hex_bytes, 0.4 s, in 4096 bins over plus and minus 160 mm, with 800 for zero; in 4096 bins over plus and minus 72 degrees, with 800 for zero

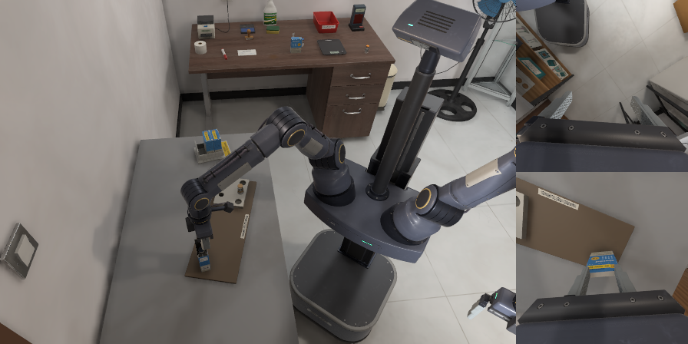R -170 957 596, 0 100 0, 29 0 -96, 45. L 566 842 279, 0 100 0, 81 0 -59, 110. Base. Camera 1930, 0 73 68, 100 0 0

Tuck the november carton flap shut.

72B7FF844800800800967800800800800800800000800800800
